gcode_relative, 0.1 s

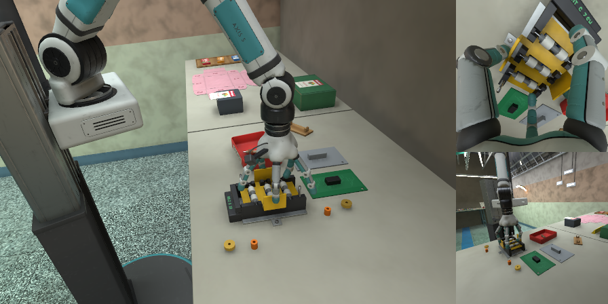R 426 -325 76, -1 1 -100, 61 79 0, 101, tips 0 -65 147, 89 -29 145, 40 58 146, -24 33 145, -90 -29 145. Base. Camera 63 -825 555, 36 77 -52, 88 -47 -9

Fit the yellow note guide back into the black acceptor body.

G91 G1 X-0.9 Y0.5 Z-2.1 A0.0 B0.0 C0.0 S86.0
